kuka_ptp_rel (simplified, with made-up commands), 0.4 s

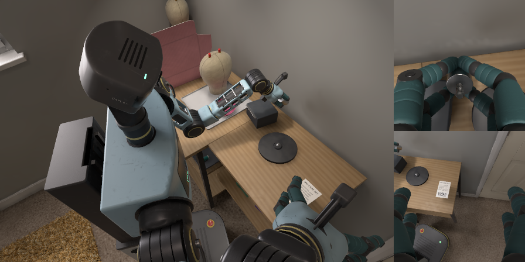R joints 5 82 56 136 -66 92 -66, 341 -262 529, 65 36 -67, 48 -88 -1, 112, tips 19 -66 131, 19 66 131, -19 66 131, -19 -66 131. L joints 15 10 6 104 5 -80 96, 585 338 167, 63 12 -77, 19 -98 0, 0, tips 20 5 129, 19 -8 130, -19 -7 130, -19 8 130. Torso joints 735. Base. Camera 170 -363 934, 1 64 -77, 97 -19 -14

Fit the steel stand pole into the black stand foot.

L: PTP_REL {A1 2.74, A2 -4.34, A3 -0.81, A4 -2.30, A5 -2.91, A6 -8.45, A7 6.53}
L: GRIP(0.1)
